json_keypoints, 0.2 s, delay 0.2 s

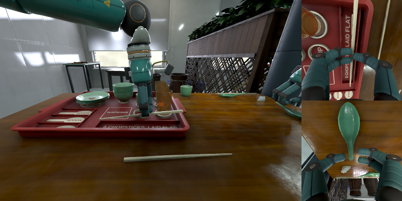R 604 -529 789, 27 0 -96, -4 100 -1, 26, tips 0 -22 130, 12 21 130, -12 21 131. L 481 11 804, -9 -10 -99, -100 1 9, 1, tips 0 11 129, 12 -7 131, -12 -7 130. Base. Head 0 21. Camera 190 0 955, 94 0 -35, 0 -100 0
{"right": {"points": [571.8, -529.1, 905.1, 604.6, -552.4, 789.7, 602.7, -506.0, 789.2], "thumb": [0.0, -22.5, 129.8], "index": [11.5, 20.9, 130.3], "middle": [-11.5, 21.1, 130.8]}, "left": {"points": [491.6, 23.4, 922.8, 470.2, 11.3, 804.9, 490.9, 11.2, 803.0], "thumb": [0.0, 10.7, 129.2], "index": [11.5, -7.2, 130.6], "middle": [-11.5, -7.2, 130.1]}, "base": [0.0, 0.0, 0.000], "head": [-0.002, 0.359]}

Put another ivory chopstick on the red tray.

{"right": {"points": [569.0, -530.0, 880.0, 601.6, -553.5, 764.6, 600.1, -507.2, 764.0], "thumb": [0.0, -22.4, 129.9], "index": [11.5, 21.2, 130.3], "middle": [-11.5, 21.4, 130.1]}, "left": {"points": [498.5, 32.1, 894.9, 472.4, 14.9, 778.6, 492.2, 14.7, 775.9], "thumb": [0.0, 7.8, 128.2], "index": [11.5, -4.9, 129.5], "middle": [-11.5, -4.9, 129.1]}, "base": [0.0, 0.2, 0.000], "head": [-0.003, 0.359]}
